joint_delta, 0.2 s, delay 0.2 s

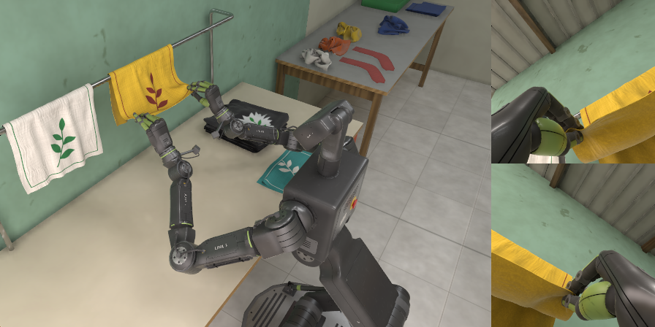R joints 58 30 -51 99 -66 -45 101, 639 -124 1199, 99 9 13, -13 -2 99, 0, tips 16 40 125, 22 51 126, 8 50 126, -13 47 122, -28 49 110. L joints 57 29 -47 98 -67 -41 103, 643 128 1201, 98 -11 14, 14 -2 -99, 0, tips 15 -42 125, 21 -51 126, 5 -48 126, -12 -47 121, -28 -88 110. Torso joints 339. Base. Camera -250 945 1968, 40 -67 -63, -85 -53 3

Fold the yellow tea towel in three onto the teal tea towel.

R630532500586858439246500t504539478i497476488m497488493r500500500l500500500 L639545479588877428240500t506463479i498523489m500511494r500500500l500499500 B500500500
